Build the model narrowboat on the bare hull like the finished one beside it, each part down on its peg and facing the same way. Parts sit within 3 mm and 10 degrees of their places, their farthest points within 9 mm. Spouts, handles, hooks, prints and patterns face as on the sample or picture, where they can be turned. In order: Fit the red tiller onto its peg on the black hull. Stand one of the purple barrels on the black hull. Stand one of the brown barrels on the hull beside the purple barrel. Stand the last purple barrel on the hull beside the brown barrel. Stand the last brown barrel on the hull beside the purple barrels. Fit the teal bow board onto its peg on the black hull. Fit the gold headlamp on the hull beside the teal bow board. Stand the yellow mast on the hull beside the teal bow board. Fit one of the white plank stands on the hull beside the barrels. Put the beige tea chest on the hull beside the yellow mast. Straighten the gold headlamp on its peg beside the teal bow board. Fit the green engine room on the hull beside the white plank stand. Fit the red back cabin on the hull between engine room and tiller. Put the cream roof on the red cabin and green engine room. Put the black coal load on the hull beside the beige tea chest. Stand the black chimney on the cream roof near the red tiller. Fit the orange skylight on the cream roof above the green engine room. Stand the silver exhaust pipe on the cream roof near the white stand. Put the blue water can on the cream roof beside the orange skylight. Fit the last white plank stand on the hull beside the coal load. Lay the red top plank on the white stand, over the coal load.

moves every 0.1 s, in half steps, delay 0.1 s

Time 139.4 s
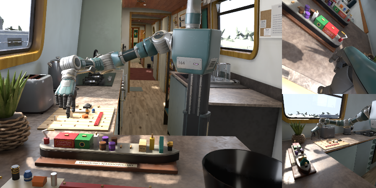C512 R430580515505600500502500400046t515505624i515589626m506543574r490540567l478539560e455537616

R484510627500494496500
R484510627500494496500
R484510627500496496500
R484510627502496496500
R484510627502496496500
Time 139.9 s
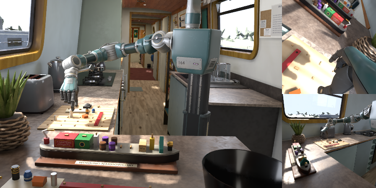C512 R425583550509600499506498400046t515505624i515589626m506543574r490540567l478539560e459520642

R484510627501496494500
R483512624500496496500e511414513
R483518611499496497500e508456506
R489528591499496497500
R497540557
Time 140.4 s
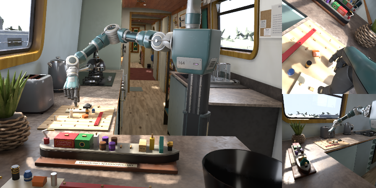C512 R420587582512599500510498400046t515505624i515589626m506543574r490540567l478539560e462494649

R501542523
R504528505
hold
R503498499500500500500
hold
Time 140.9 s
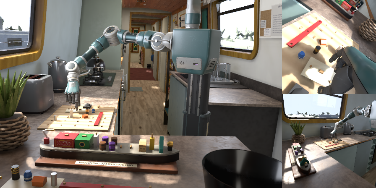C512 R419595590513599500511498401046t515505624i515589626m506543574r490540567l478539560e461498649

hold
hold
hold
hold
R503498499
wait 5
Re503512506
hold
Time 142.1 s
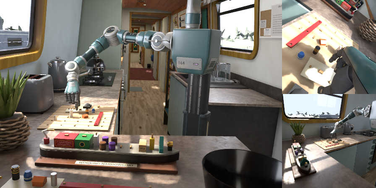C512 R419594590513599500511498401046t515505624i515589626m506543574r490540567l478539560e461498649

Re502516505
hold
Re502514505
hold
R504498500
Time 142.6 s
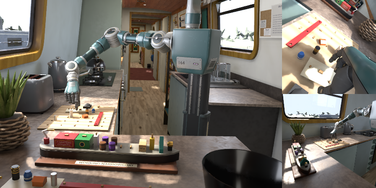C512 R419595590513599500511498401046t515505624i515589626m506543574r490540567l478539560e462500651

Re500510504
hold
hold
hold
hold
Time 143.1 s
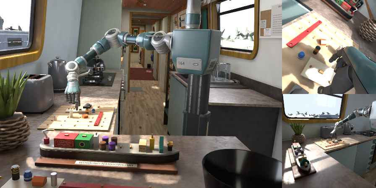C512 R419595590513599500511498401046t515505624i515589626m506543574r490540567l478539560e463501652

R500508500
R498518499
R499522497
R501518498
R504510500
hold
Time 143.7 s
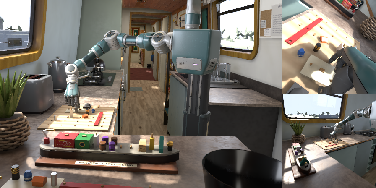C512 R418599589513599500511498401046t515505624i515589626m506543574r490540567l478539560e462504650

R504502502
hold
Rt500503500i500498500
Rt500509500i500492500
Rt500512500i500489500
Rt500505500i500498500r500500499
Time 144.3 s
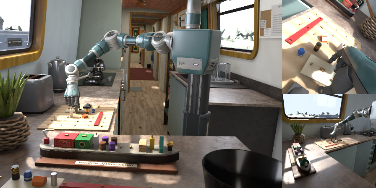C512 R418599590513599500511499401044t515506624i515586626m506543574r490540567l478539560e462504650

Rt500510500i501495500m500500497r500500497l501500498
Rt500511500i501495500
Rm500500497r500500497l501500497
Rm500500497r500500497
Rt501511499i500496499m500500497r500500497l500500498
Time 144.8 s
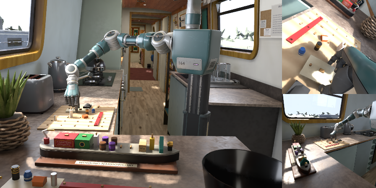C512 R418599590513599500511499401037t515509624i516579626m506543571r490540564l479539558e462504650

Ri500495499m500500497r500500497l500500498
Rm500500497l500500498
Ri500494500m500500497r500501498l500501498
hold
Rt500510500m500501498l500501498
